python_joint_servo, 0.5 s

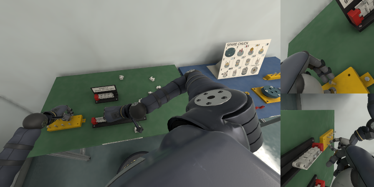R joints 43 51 -87 134 -5 -53 6, 417 -84 109, 72 -12 -69, 17 99 0, 33, tips 15 14 124, 15 80 125, 7 43 74, -10 40 66, -22 39 60. L joints 40 33 -54 91 38 -57 16, 589 129 48, 4 3 -100, -87 50 -2, 15, tips 15 -30 124, 24 -59 126, 6 -61 125, -10 -40 66, -21 -39 59. Torso joints 768. Base. Head -39 54. Camera 107 -46 650, 46 -37 -81, -63 -78 0
right.servo_j([0.746, 0.892, -1.511, 2.345, -0.081, -0.931, 0.104])
right.gripper.move(0.033)
right.move_thumb(0.015, 0.014, 0.124)
right.move_index(0.015, 0.080, 0.125)
right.move_middle(0.007, 0.043, 0.074)
right.move_ring(-0.010, 0.040, 0.066)
right.move_little(-0.022, 0.039, 0.060)
left.servo_j([0.702, 0.578, -0.945, 1.588, 0.658, -0.990, 0.287])
left.gripper.move(0.015)
left.move_thumb(0.015, -0.030, 0.124)
left.move_index(0.024, -0.059, 0.126)
left.move_middle(0.006, -0.061, 0.125)
left.move_ring(-0.010, -0.040, 0.066)
left.move_little(-0.021, -0.039, 0.059)
torso.move(0.768)
base.move(0.000, 0.000, 0.000)
head.move(-0.678, 0.936)

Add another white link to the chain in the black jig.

right.servo_j([0.920, 0.922, -1.290, 2.318, 0.399, -1.206, 0.291])
right.move_middle(0.006, 0.043, 0.074)
right.move_ring(-0.010, 0.041, 0.065)
right.move_little(-0.021, 0.039, 0.059)
left.servo_j([0.697, 0.575, -0.947, 1.582, 0.654, -0.982, 0.286])
left.gripper.move(0.000)
left.move_thumb(0.015, -0.039, 0.124)
left.move_index(0.024, -0.052, 0.126)
left.move_middle(0.006, -0.052, 0.125)
left.move_little(-0.022, -0.039, 0.059)
head.move(-0.675, 0.936)
